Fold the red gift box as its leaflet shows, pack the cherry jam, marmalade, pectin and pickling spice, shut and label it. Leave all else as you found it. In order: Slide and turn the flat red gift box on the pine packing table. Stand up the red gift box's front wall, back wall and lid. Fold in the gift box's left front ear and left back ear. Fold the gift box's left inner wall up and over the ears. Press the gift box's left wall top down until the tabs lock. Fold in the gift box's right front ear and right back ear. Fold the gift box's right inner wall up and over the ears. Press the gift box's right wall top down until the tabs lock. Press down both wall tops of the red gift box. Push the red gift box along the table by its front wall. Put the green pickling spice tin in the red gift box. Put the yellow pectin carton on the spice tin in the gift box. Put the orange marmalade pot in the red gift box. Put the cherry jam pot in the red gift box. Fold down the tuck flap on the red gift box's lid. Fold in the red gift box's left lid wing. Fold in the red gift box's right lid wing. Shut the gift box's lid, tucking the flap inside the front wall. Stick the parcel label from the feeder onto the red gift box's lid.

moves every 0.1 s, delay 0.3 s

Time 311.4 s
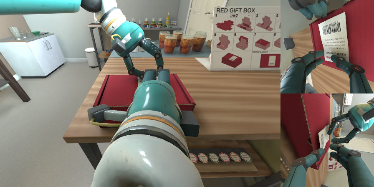C537 R509538299521530593497405531013t500484646i512514647m488515647e563550227 L506541326561578488423562516019t500518645i512482646m488482647e419494279 E496537

R542496504506487502500t500496500i500504500m500504500e575469495 L499508483t500516503
R542496504503485502500t500488500i500512500m500512500 L500508481t500514502
R542496504502485501500t500485500i500516500m500515500 L500508481t500513502
R543496504501485501500 L500508480t500512502
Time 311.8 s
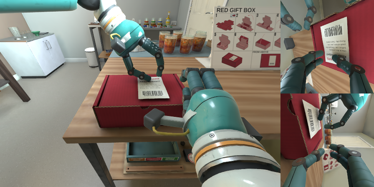C537 R526536301513512598499401512013t500484646i512514647m488515647e588545223 L506540323561579489423562516022t500521646i512482646m488482647e416494278 E496537

R541496504501485501500i500507500 L500507480t500512503
R534496503501487501500 L500507481t500511503
R524497502501491501500 L500506482t500510503
R513499502 L500506482t500509503
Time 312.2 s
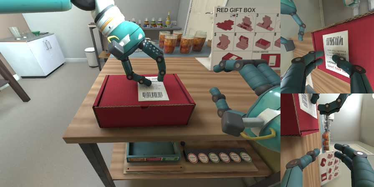C537 R543534302490508599499400508040t500471646i512528647m488528647e619524220 L506540317560579489423561515022t500521645i512482646m488482647e412494276 E496537

R505500501500499500500 L500506482t500508503
L500506482
L501505483t500508502
L500505489t500507502
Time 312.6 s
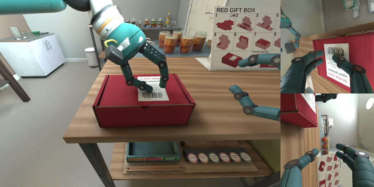C537 R553532303476507597500400507044t500469646i512530647m488530647e631505217 L506541311560579489423561516023t500522646i512482646m488482647e408495275 E496537

hold
hold
L489489498t500511501i500495500m500496500
L477474498499501500500t500521500i500487500m500487500
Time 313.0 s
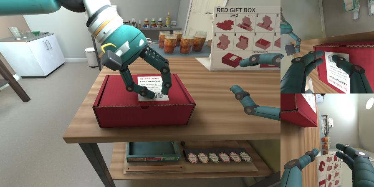C537 R554532303476507597499400507044t500469646i512530647m488530647e631505216 L507541304560579489422561515021t500521646i512482646m488482647e406495273 E496537

R499500500 L463471501t500516499i500485500m500486500
L454480500t500505499i500489500m500489500
L450485500t500497499
L450486500
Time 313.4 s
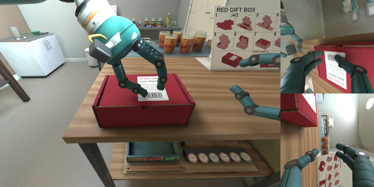C537 R553532303476507597500400507044t500469646i512530647m488530647e631505216 L502535304560579489422561515036t500531647i512478646m488478647e401492272 E496537

L450486501e471492477
L452486500
L460489500
L472493500
